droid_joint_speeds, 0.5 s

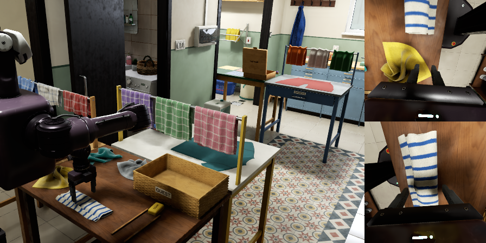R joints 90 9 -114 114 -68 -9 103, 303 1 55, 0 0 -100, 100 0 0, 88. L joints 104 64 -126 143 -70 -15 75, 267 221 100, 0 -1 -100, -100 0 0, 31. Torso joints 753. Base. Camera -409 -1050 839, 75 56 -34, 61 -79 3

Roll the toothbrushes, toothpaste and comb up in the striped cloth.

[-0.01, -0.01, -0.01, -0.03, 0.01, -0.01, -0.02, 0.20, 0.03, 0.09, 0.00, -0.01, -0.02, 0.02, -0.10, 0.72, 0.000, 0.000, 0.000, 0.000]
